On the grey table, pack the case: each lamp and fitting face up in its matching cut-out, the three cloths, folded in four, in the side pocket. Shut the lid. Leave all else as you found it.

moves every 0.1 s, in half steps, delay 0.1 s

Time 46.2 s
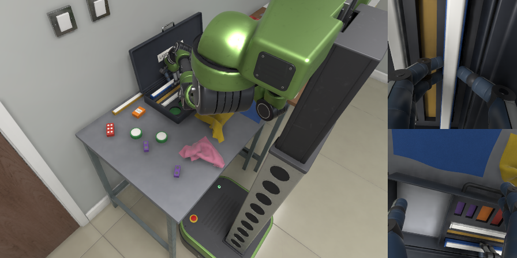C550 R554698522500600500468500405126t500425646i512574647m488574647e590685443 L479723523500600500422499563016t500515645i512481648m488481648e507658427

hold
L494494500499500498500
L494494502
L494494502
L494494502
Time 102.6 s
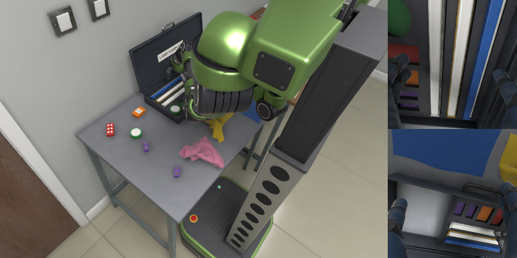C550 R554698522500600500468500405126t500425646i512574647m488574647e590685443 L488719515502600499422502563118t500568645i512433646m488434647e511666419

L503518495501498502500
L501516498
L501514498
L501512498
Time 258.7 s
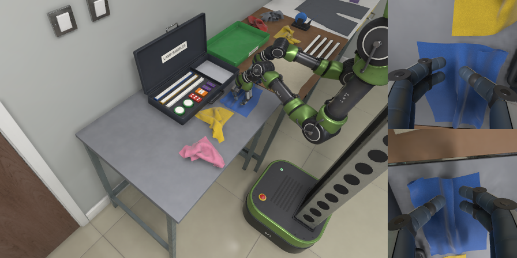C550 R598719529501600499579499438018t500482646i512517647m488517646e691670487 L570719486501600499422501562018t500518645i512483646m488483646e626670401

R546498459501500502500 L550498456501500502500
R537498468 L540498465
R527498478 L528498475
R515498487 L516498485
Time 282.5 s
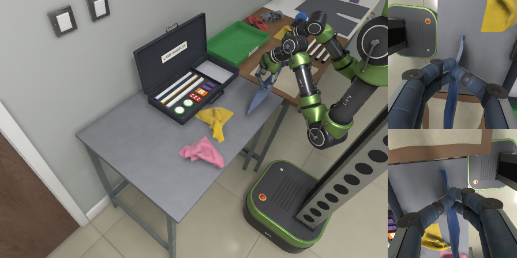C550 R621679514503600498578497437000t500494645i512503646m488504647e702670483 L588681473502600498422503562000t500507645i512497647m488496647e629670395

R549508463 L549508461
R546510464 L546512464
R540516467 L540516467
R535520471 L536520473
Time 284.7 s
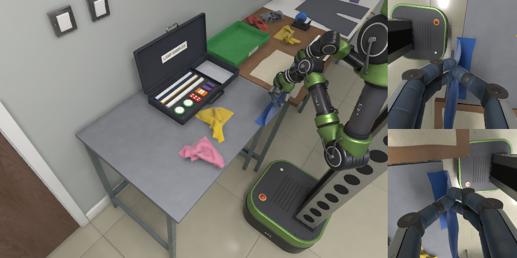C550 R635693502503600497578496438000t500494645i512503646m488504647e728665479 L603695461503600498422504562000t500507645i512497647m488496647e633666372

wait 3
R505500496 L503500495
R508502493 L508502491
R517504487 L514502485
R524506483 L522504481
R527506479502500499500 L527506478
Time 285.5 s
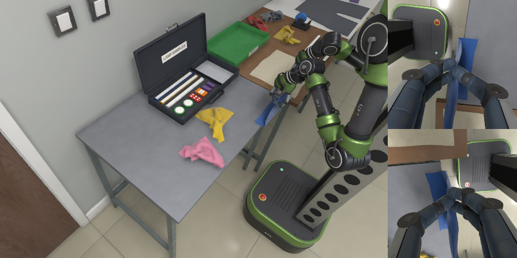C550 R637694501503600498578496438000t500494645i512503646m488504647e731664479 L605696459503600498422504562000t500507645i512497647m488496647e633665369

R529508477 L529508477
R525512480 L525512480
R522518483 L520516484
R516522489 L515522487
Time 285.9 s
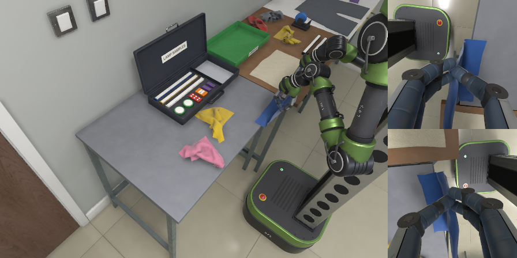C550 R642696497503600498578497438000t500494645i512503646m488504647e737661481 L609698456503600498422503562000t500507645i512497647m488496647e631663364

R510524493 L508524493
R505520496 L505520496
R503514497 L503514497
R501508498
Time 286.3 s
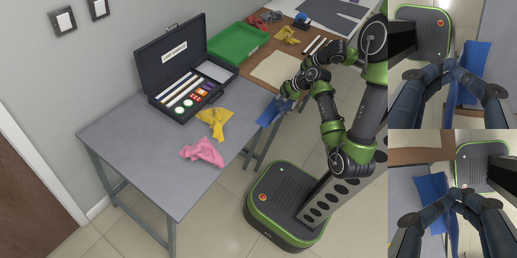C550 R643699496503600498578497438000t500494645i512503646m488504647e740660482 L610701455503600498422504562000t500507645i512497647m488496647e631662361

L502504499
hold
hold
hold
hold
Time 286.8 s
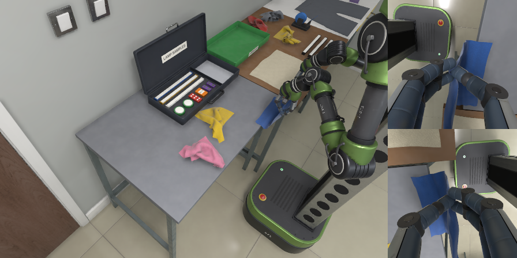C550 R643700496503600498578496438000t500494645i512503646m488504647e740660482 L610702455503600498422504562000t500507645i512497647m488496647e631662361

hold
hold
L498500501
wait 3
R500498500 L500498500
R500490500e498490501 L500490500e499490498
R500474500e498474501 L500472500e499472498
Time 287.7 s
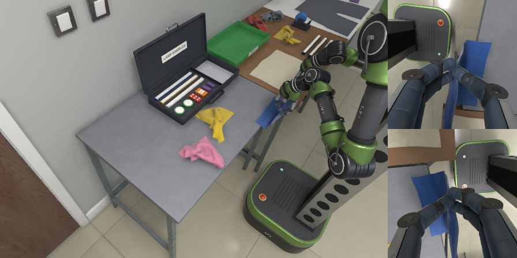C550 R643700496503600498578496438000t500494645i512503646m488504647e740660482 L610702455503600498422504562000t500507645i512497647m488496647e631662361

R500454500e498458501 L502454499e499456498
R500442500e498450501 L502442499e500448500
R500438500e498448501 L502438499e500448500
R499442498e498448501 L500442500e500448500
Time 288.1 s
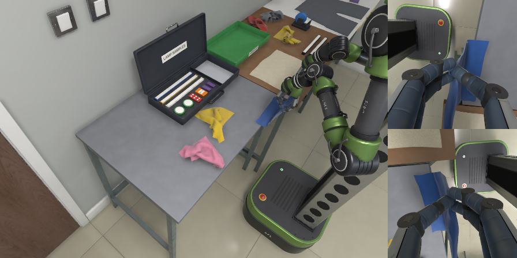C550 R643692496503600498578497438000t500494645i512503646m488504647e739652482 L610694455503600498422504562000t500507645i512497647m488496647e631654361

R499456498e502446501 L500456500e501446498
R500474500
hold
R502498499 L499498498
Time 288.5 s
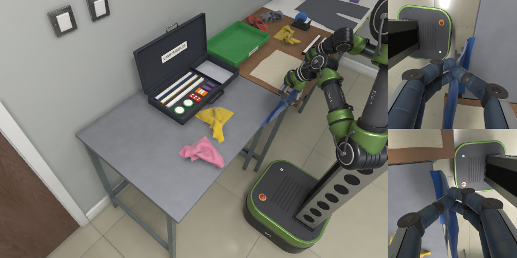C550 R643685496503600498578496438000t500494645i512503646m488504647e739645482 L610687455503600498422504562000t500507645i512497647m488496647e631647361

hold
hold
hold
hold
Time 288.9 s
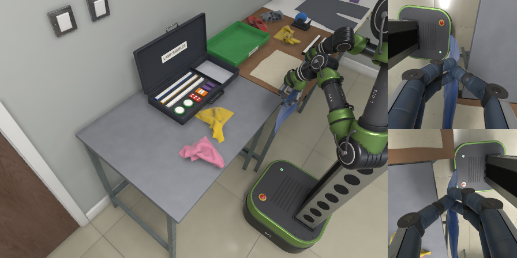C550 R643685496503600498578496438000t500494645i512503646m488504647e740645482 L610687455503600498422504562000t500507645i512497647m488496647e631647361

hold
hold
hold
hold
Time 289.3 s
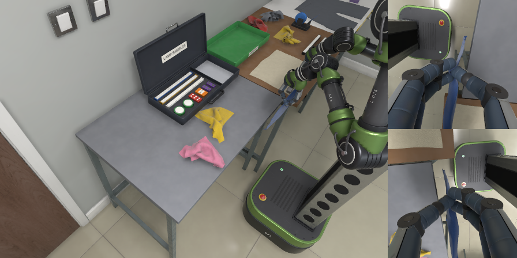C550 R643685496503600498578496438000t500494645i512503646m488504647e740645482 L610687455503600498422504562000t500507645i512497647m488496647e631647361

hold
hold
hold
hold
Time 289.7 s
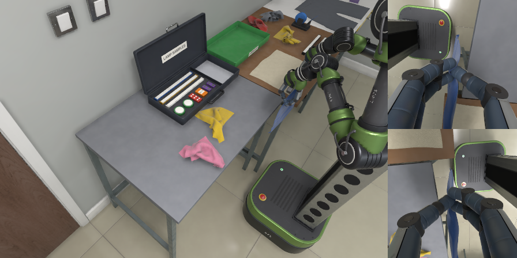C550 R643685496503600498578496438000t500494645i512503646m488504647e740645482 L610687455503600498422504562000t500507645i512497647m488496647e631647361

hold
hold
hold
hold
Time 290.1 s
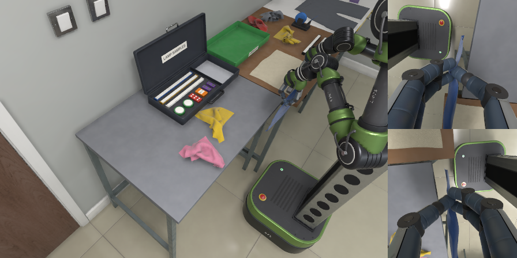C550 R643685496503600498578496438000t500494645i512503646m488504647e740645482 L610687455503600498422504562000t500507645i512497647m488496647e631647361

hold
hold
hold
hold
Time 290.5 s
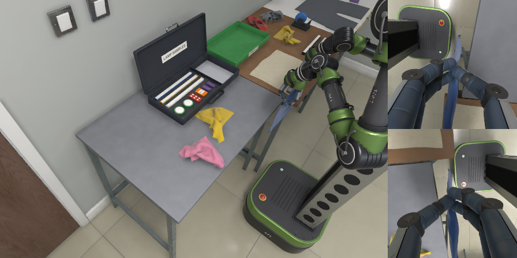C550 R643685496503600498578496438000t500494645i512503646m488504647e740645482 L610687455503600498422504562000t500507645i512497647m488496647e631647361

hold
R499504502 L499504502
R495508504 L495508504
R488516510500502500500 L490516509
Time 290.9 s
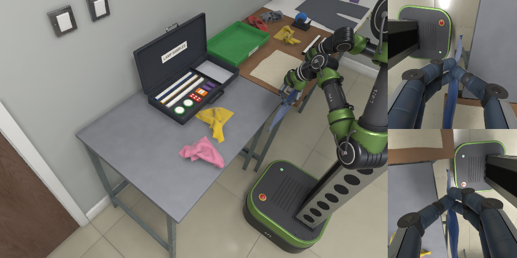C550 R643685496503600498578496438000t500494645i512503646m488504647e739645482 L610687455503600498422504562000t500507645i512497647m488496647e631647362

R485524513 L485522513
R480528516 L482528516
R478530517 L478528517
R473526521 L475526520
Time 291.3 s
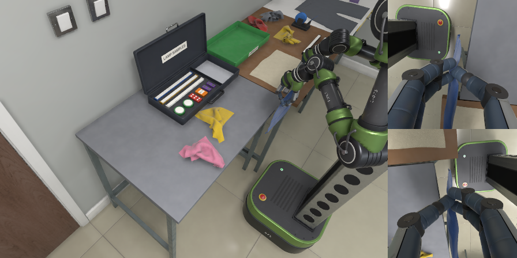C550 R640689499503600498578496437000t500494645i512503646m488504647e736647480 L607691457503600497422504562000t500507645i512497647m488496647e633648364

R469522524 L469522524
R465516529 L464518527
R461512532 L461514530
R460510533501500502500 L460510533
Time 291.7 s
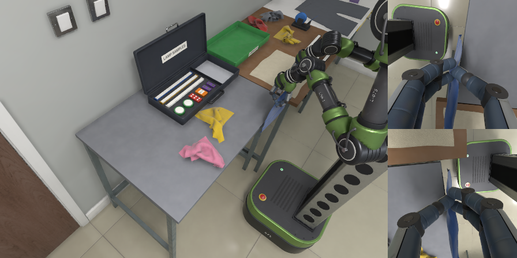C550 R635693503503600498578496437000t500494645i512503646m488504647e730649478 L602695462503600497422504562000t500507645i512497647m488496647e635650370

R458510533 L458508533
R458510533 L458510533
R458510533 L460510533
R460510533 L460510533
